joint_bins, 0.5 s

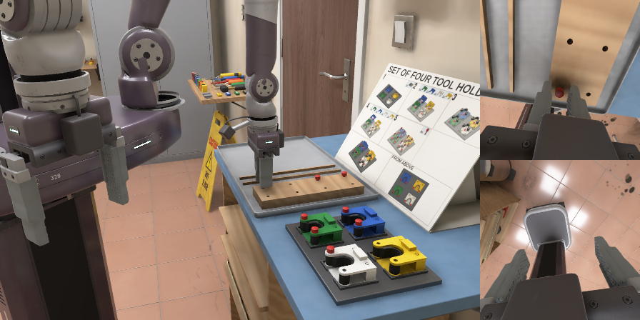R joints -7 -4 21 128 0 35 7, 311 -159 230, 0 0 -100, 0 -100 0, 94. L joints 45 15 49 116 0 -1 5, 223 354 49, 0 0 -100, 76 -65 0, 24. Torso joints 781. Base. Camera 706 -377 444, -56 74 -37, 81 59 -4

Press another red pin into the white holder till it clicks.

128 128 130 127 128 126 128 255 129 137 125 129 118 119 137 66 130 128 128 128
